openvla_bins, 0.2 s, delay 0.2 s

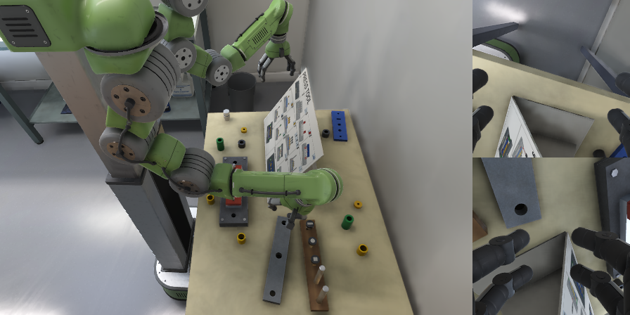R 147 148 936, -19 33 92, -90 -43 -4, 35, tips 18 -26 146, 18 25 146, -18 25 146, -18 -26 147. L 164 -346 1267, 5 64 77, 96 -24 14, 108, tips 18 62 147, 18 -62 147, -18 -62 147, -18 62 147. Base. Camera 927, -5 -64 -77

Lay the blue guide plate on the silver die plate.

135 133 109 103 157 147 70 128 128 128 128 128 128 128 128 128 128 128 128 158 126 126 124 86 80 170 128 126 128 128 133 128 128 133 128 128 123 128 128 128 128
